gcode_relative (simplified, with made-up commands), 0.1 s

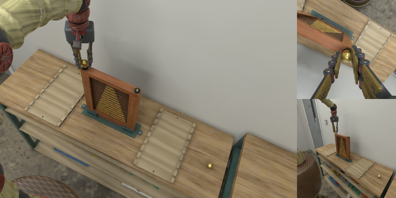R 578 143 374, 0 0 -100, -52 85 0, 24. Base. Camera 72 -278 1103, 54 15 -83, 42 -90 12

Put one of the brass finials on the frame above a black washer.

G91 G1 X0.0 Y0.0 Z0.0 A0.0 B0.0 C0.0 S0.0
